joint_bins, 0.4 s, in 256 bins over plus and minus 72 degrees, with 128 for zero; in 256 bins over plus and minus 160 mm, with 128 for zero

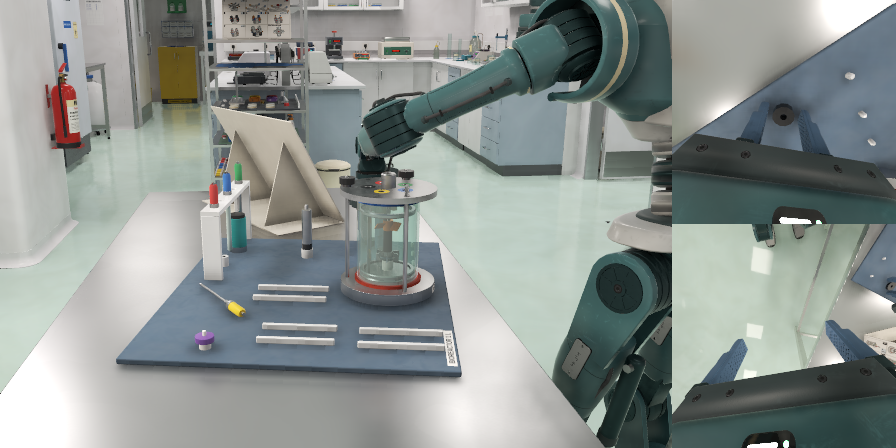R joints 117 30 -97 103 -65 92 -108, 407 -88 378, 0 0 -100, 0 100 0, 110. L joints 49 51 -67 84 -114 77 -50, 471 326 25, 0 0 -100, -99 -15 0, 42. Torso joints 467. Base. Camera -744 1142 474, 83 -49 -27, -51 -86 0

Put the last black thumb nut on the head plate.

128 128 128 128 128 128 128 255 128 128 128 128 128 128 128 4 128 128 128 128
